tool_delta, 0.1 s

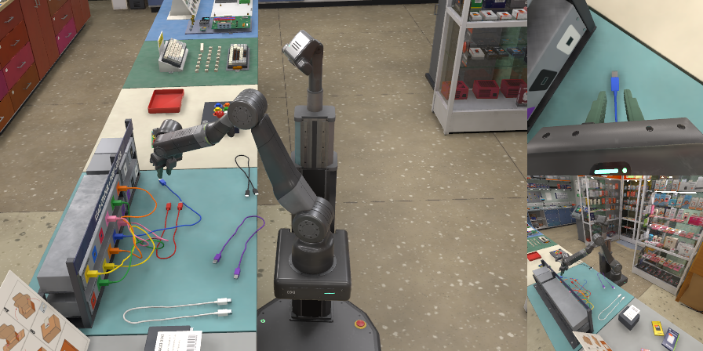R -409 1169 1833, -24 93 29, 77 0 63, 28. Base. Camera 1228, -2 54 84, 100 3 0

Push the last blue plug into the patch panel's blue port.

R500500502500502500500 B500500500
